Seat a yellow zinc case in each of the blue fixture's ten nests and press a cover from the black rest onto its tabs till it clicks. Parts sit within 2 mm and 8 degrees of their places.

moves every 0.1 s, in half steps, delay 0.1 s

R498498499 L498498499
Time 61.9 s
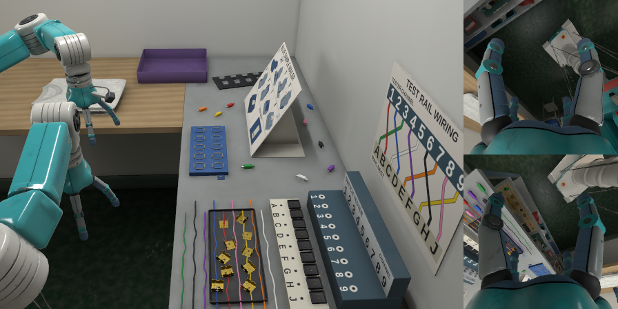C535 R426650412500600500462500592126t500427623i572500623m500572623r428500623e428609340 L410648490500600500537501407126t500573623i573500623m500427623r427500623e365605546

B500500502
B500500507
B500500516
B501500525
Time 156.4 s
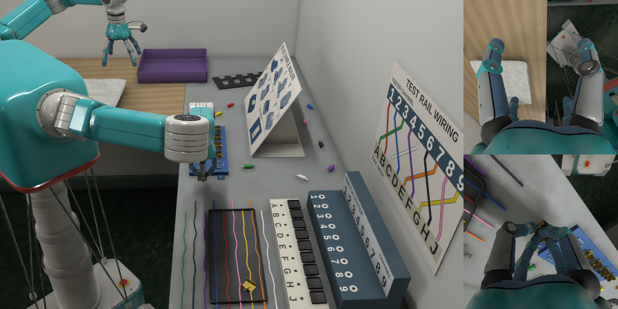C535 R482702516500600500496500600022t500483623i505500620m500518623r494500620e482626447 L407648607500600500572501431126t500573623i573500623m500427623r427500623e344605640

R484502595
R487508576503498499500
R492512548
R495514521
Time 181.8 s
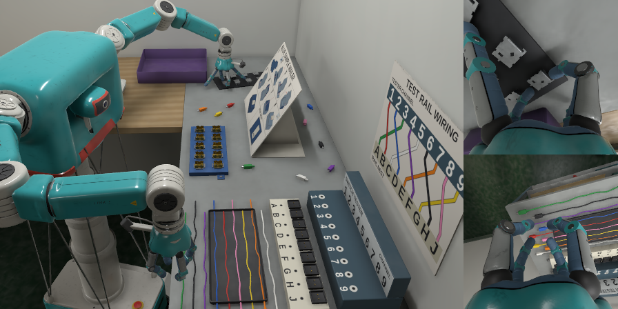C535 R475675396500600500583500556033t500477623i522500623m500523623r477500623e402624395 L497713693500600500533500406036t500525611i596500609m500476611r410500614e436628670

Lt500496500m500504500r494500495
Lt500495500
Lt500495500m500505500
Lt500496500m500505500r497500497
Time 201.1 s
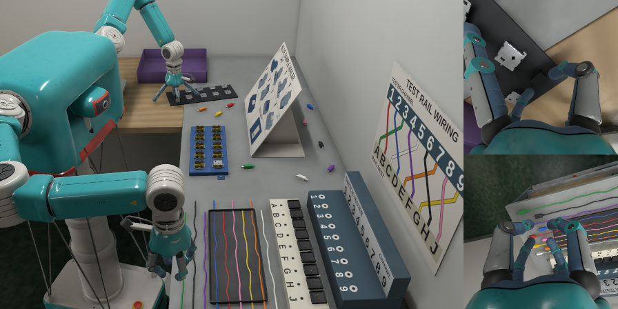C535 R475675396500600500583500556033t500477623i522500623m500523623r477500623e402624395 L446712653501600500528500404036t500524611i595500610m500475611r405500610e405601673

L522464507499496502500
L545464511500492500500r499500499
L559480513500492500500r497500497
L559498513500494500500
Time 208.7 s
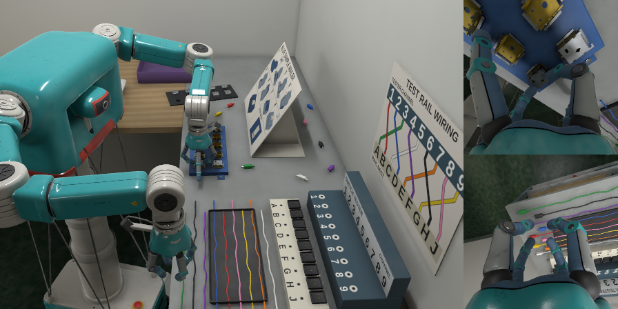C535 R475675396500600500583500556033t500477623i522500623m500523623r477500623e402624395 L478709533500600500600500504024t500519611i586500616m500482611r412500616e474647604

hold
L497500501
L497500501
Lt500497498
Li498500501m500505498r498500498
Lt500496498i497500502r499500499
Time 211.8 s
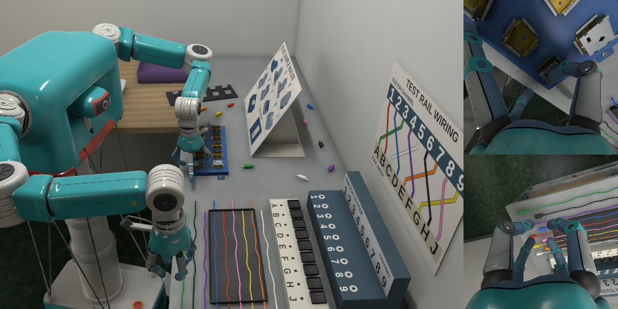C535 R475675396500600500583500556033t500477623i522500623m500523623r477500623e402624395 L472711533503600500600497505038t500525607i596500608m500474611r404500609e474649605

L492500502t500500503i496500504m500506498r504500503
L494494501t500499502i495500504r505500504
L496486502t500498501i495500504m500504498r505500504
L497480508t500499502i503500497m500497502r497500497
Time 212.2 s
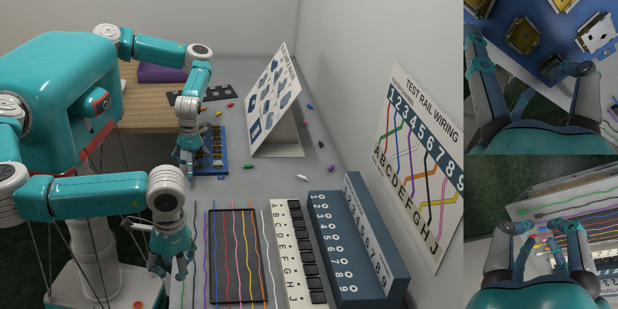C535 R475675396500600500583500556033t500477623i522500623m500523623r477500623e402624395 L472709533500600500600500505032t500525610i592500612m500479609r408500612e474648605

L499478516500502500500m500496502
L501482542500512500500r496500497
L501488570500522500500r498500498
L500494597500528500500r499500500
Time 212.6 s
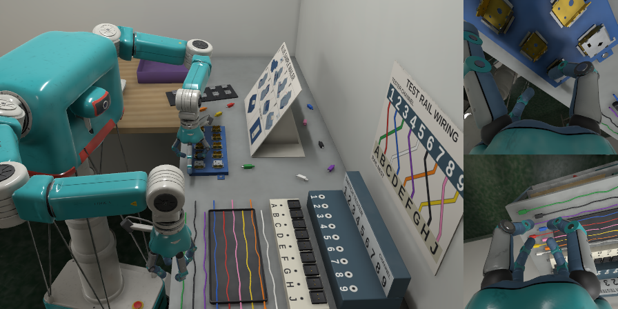C535 R475675396500600500583500556033t500477623i522500623m500523623r477500623e402624395 L472706542500600500600500496036t500524611i596500609m500476611r404500609e474645615

L500496614500532500500
L499498623500534500500
L500498625500534500500
L501498626500536500500e440458609
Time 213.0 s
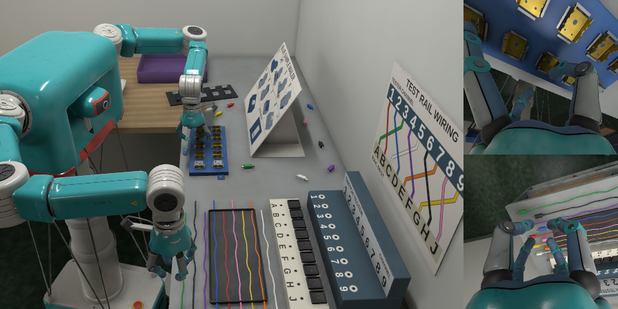C535 R475675396500600500583500556033t500477623i522500623m500523623r477500623e402624395 L472706569501600500596499471036t500524611i596500608m500475611r404500608e465640640

L501498626502538501500
L500498628502538501500
L501498626500538500500
L501498626500538500500
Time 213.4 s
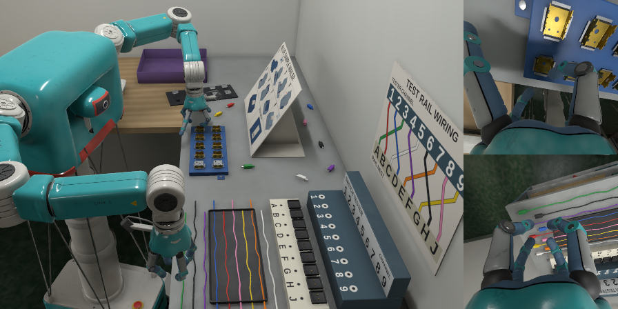C535 R475675396500600500583500556033t500477623i522500623m500523623r477500623e402624395 L472706597500600500583500445036t500524611i596500608m500475611r404500609e447629661

L500496625500538500500
L501496626501538498500
L501498626501538498500
L501498626500536500500
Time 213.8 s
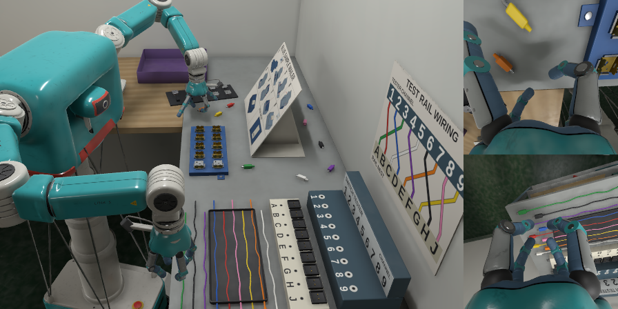C535 R475675396500600500583500556033t500477623i522500623m500523623r477500623e402624395 L472706625500600500564500423036t500524611i596500608m500475611r404500609e428617672

L501498626500536500500
L501498619500534500500
L501500609501532498500
L502504590501528498500
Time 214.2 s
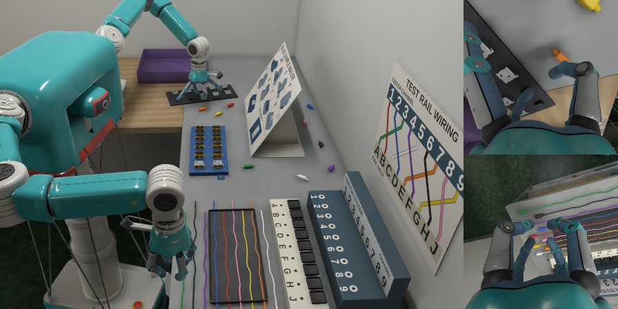C535 R475675396500600500583500556033t500477623i522500623m500523623r477500623e402624395 L472706651500600499543499410036t500524611i596500608m500475611r404500609e417610674

L500508568502522501500
L499512538502512501500
L500514514
hold
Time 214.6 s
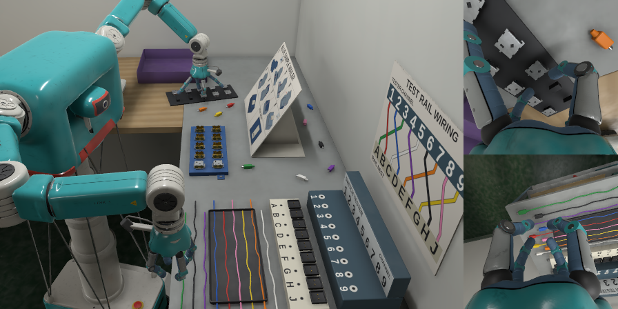C535 R475675396500600500583500556033t500477623i522500623m500523623r477500623e402624395 L472709661500600500534500406036t500524611i596500608m500475611r404500609e417610674

hold
L498498499
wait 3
L502500501
L506504502
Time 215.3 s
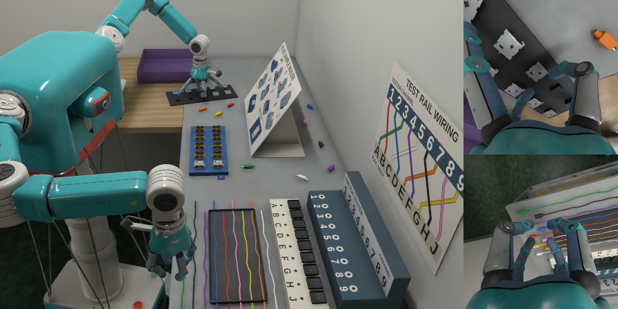C535 R475675396500600500583500556033t500477623i522500623m500523623r477500623e402624395 L472709661500600500534500406036t500524611i596500608m500475611r404500609e417611674

L507504500
L504502501
hold
L500498500
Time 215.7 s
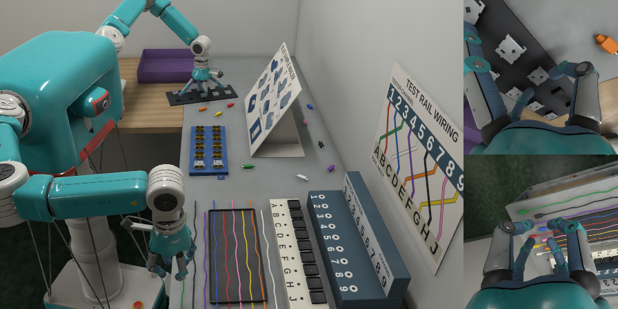C535 R475675396500600500583500556033t500477623i522500623m500523623r477500623e402624395 L474710661500600500534500406036t500524611i596500608m500475611r404500609e418612674

hold
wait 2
L499504502
L499512502
L499512502
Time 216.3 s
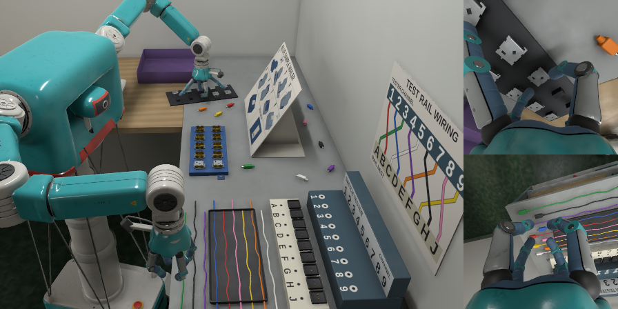C535 R475675396500600500583500556033t500477623i522500623m500523623r477500623e402624395 L474711661500600500534500406036t500524611i596500608m500475611r404500609e419613674

L500508500
hold
hold
hold
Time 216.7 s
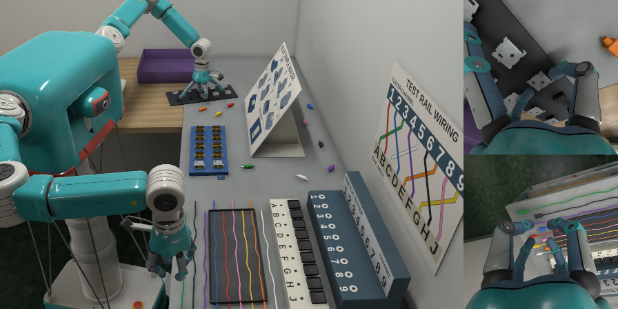C535 R475675396500600500583500556033t500477623i522500623m500523623r477500623e402624395 L474713661500600500534500406036t500524611i596500608m500475611r404500609e419613674

Lt500495500m500505500
hold
Lt500496500m500505500
Lt500497500m500505500
Lt500497500m500505500
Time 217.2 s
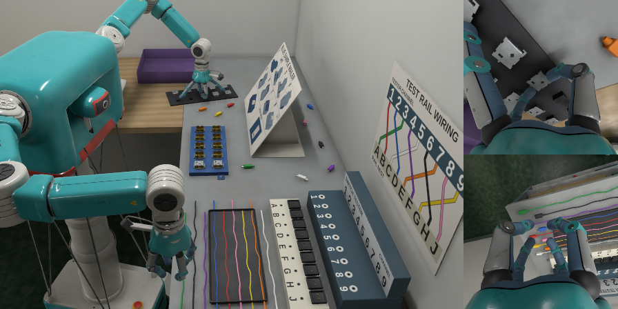C535 R475675396500600500583500556033t500477623i522500623m500523623r477500623e402624395 L474713661500600500534500406026t500520611i596500608m500480611r404500609e419613674

Lt500500499i500500501m500502499
Lt500499498i497500503m500505497r502500502
Li495500504m500505496r505500504
L497492501t500496498i493500506m500506497r507500505
L497478501i495500504m500504499r505500504
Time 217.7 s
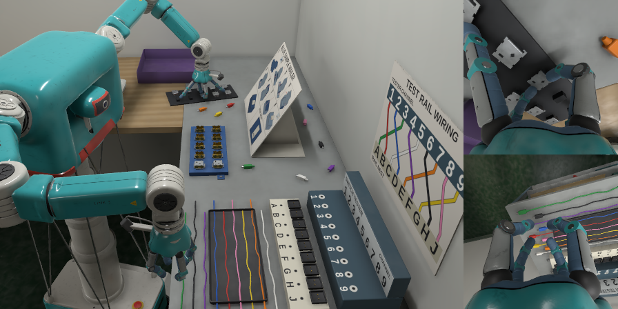C535 R475675396500600500583500556033t500477623i522500623m500523623r477500623e402624395 L474713661500600500534500406024t500520610i592500613m500483610r407500612e419613674

L499464487498492499500i497500502r505500504
L500454464500478500500r506500504
L500460432500468500500i499500501
L501480399500464500500i497500502m500505497
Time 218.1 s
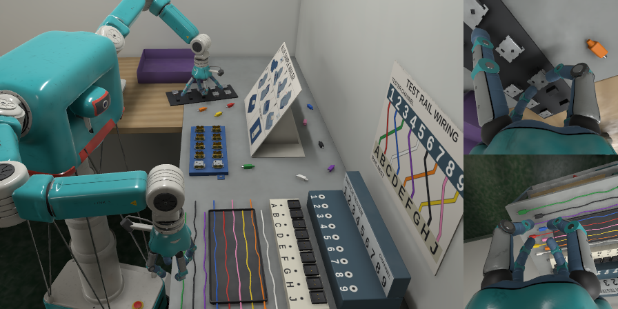C535 R475675396500600500583500556033t500477623i522500623m500523623r477500623e402624395 L474705656500600500544500410023t500519611i587500616m500482611r414500617e417610674

L501494377500462500500r504500502
L503496371499460502500i499500501r504500502e556534489
L501498370499458502500i499500501r504500502e568538481
L501498370500456500500e577544472
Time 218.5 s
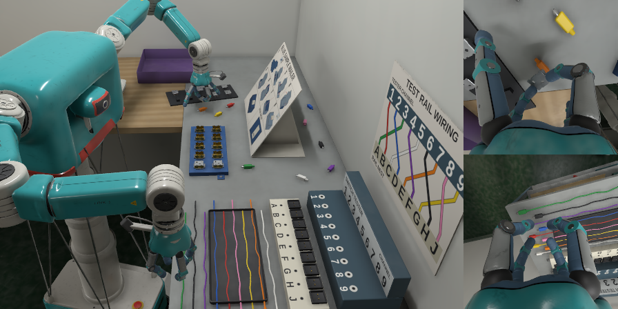C535 R475675396500600500583500556033t500477623i522500623m500523623r477500623e402624395 L475704629500600500568500427023t500519611i586500617m500482611r419500619e429617671

L501498370500454500500i501500499e586548459
L501498370500454500500
L501498370500456500500
L502498369497456501500
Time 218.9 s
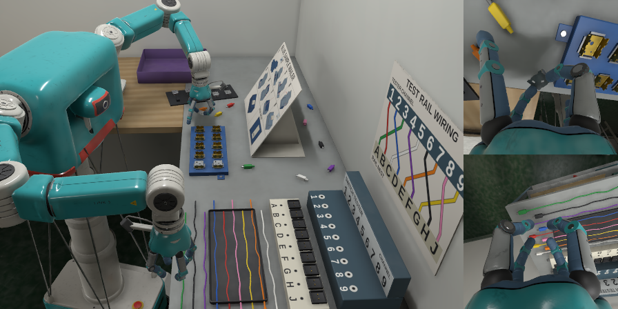C535 R475675396500600500583500556033t500477623i522500623m500523623r477500623e402624395 L476704600500600500588500453023t500519611i584500618m500482611r420500620e449629660

L502496369497456501500
L501496370500456500500
L500498375500458500500e567530391
L500498379500462500500
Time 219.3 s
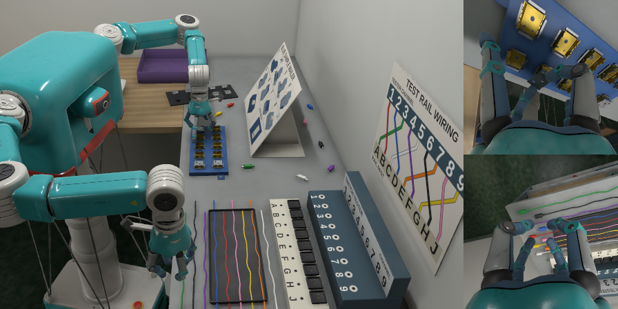C535 R475675396500600500583500556033t500477623i522500623m500523623r477500623e402624395 L477704574500600500598500481023t500519611i583500619m500482611r420500620e463637644

L500500393500466500500
L499502415498472499500
L499506444498480499500
L497510472
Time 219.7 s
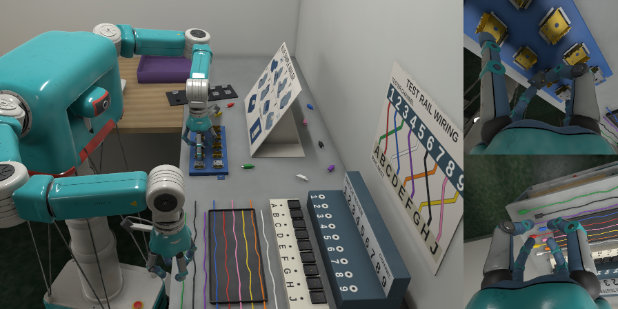C535 R475675396500600500583500556033t500477623i522500623m500523623r477500623e402624395 L478705549500600500600500508023t500519611i583500619m500482611r420500620e473642620

L498508492
L498502499
L500500500500500500500
hold
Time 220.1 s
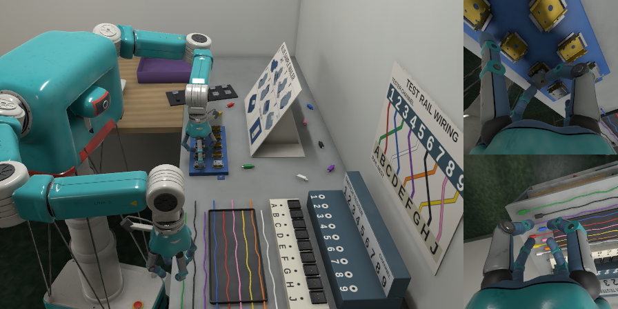C535 R475675396500600500583500556033t500477623i522500623m500523623r477500623e402624395 L478707547500600500599500510023t500519611i583500619m500482611r420500620e473643619

hold
hold
L497500501500504500500
L498502499500508500500
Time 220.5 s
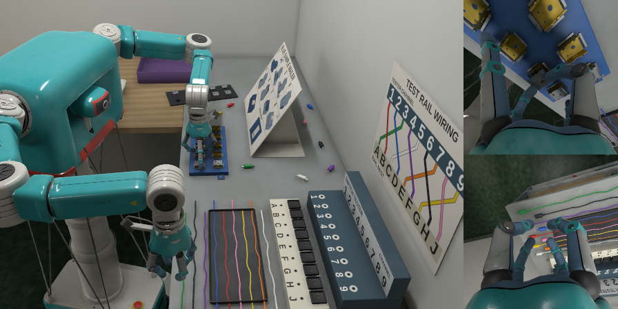C535 R475675396500600500583500556033t500477623i522500623m500523623r477500623e402624395 L478707547500600500600500509023t500519611i583500619m500482611r420500620e473644619

L500506500
L499508502
L497508501
L497506501
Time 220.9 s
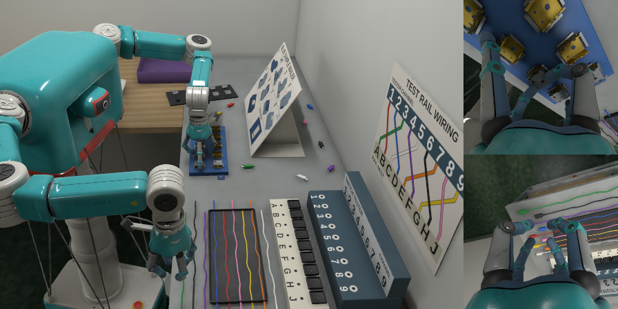C535 R475675396500600500583500556033t500477623i522500623m500523623r477500623e402624395 L478709547500600500600500507023t500519611i583500619m500482611r420500620e473645618

L497504501
L497504501
hold
hold
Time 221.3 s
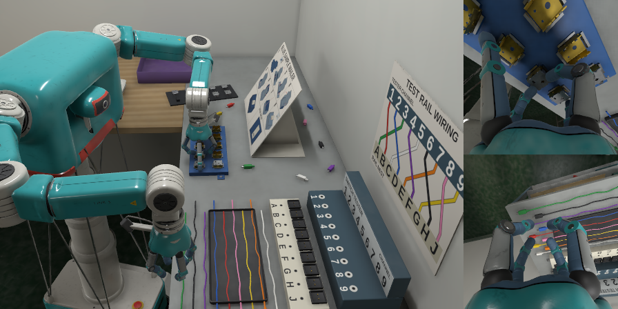C535 R475675396500600500583500556033t500477623i522500623m500523623r477500623e402624395 L478710547500600500600500507024t500519610i583500619m500482610r420500620e473645618

hold
L496500502
L498500503
L499500504
L498500506
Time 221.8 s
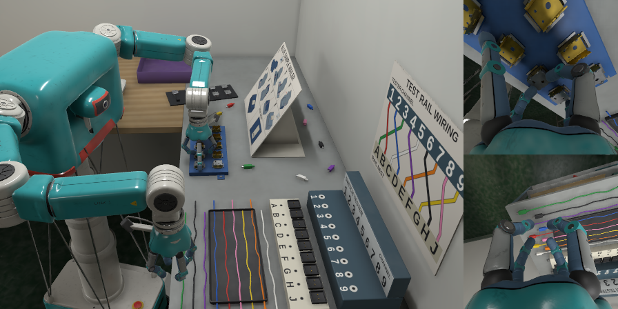C535 R475675396500600500583500556033t500477623i522500623m500523623r477500623e402624395 L478710547500600500600500507024t500519611i583500619m500482610r420500620e473645619

L499500502
L498502499
hold
hold
L500498500
